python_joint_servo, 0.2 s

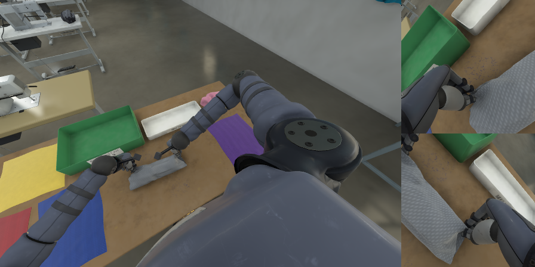R joints 71 41 -116 113 29 -64 99, 426 -145 43, -19 1 -98, 98 -2 -19, 0, tips 14 39 125, 19 52 126, 4 49 125, -12 47 122, -28 49 109. L joints 43 28 -72 94 32 -67 44, 503 67 40, -18 7 -98, -92 35 19, 0, tips 16 -40 125, 25 -51 126, 4 -47 126, -13 -47 122, -27 -49 109. Torso joints 799. Base. Head -40 56. Camera 105 -46 699, 43 -36 -83, -64 -77 0
right.servo_j([1.236, 0.710, -2.022, 1.977, 0.508, -1.109, 1.720])
right.gripper.move(0.000)
right.move_thumb(0.014, 0.039, 0.125)
right.move_index(0.019, 0.052, 0.126)
right.move_middle(0.004, 0.049, 0.125)
right.move_ring(-0.012, 0.047, 0.122)
right.move_little(-0.028, 0.049, 0.109)
left.servo_j([0.754, 0.490, -1.249, 1.635, 0.554, -1.163, 0.763])
left.gripper.move(0.000)
left.move_thumb(0.016, -0.040, 0.125)
left.move_index(0.025, -0.051, 0.126)
left.move_middle(0.004, -0.047, 0.126)
left.move_ring(-0.013, -0.047, 0.122)
left.move_little(-0.027, -0.049, 0.109)
torso.move(0.799)
base.move(0.000, 0.000, 0.000)
head.move(-0.695, 0.976)

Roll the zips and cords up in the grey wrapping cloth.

right.servo_j([1.262, 0.717, -2.023, 2.024, 0.493, -1.156, 1.756])
right.move_thumb(0.018, 0.064, 0.116)
right.move_index(0.019, 0.037, 0.121)
right.move_middle(0.004, 0.045, 0.123)
right.move_little(-0.028, 0.050, 0.109)
left.servo_j([0.754, 0.518, -1.235, 1.705, 0.533, -1.191, 0.801])
left.gripper.move(0.001)
left.move_thumb(0.017, -0.063, 0.116)
left.move_index(0.020, -0.038, 0.121)
left.move_middle(0.005, -0.041, 0.122)
left.move_ring(-0.013, -0.048, 0.122)
left.move_little(-0.028, -0.049, 0.109)
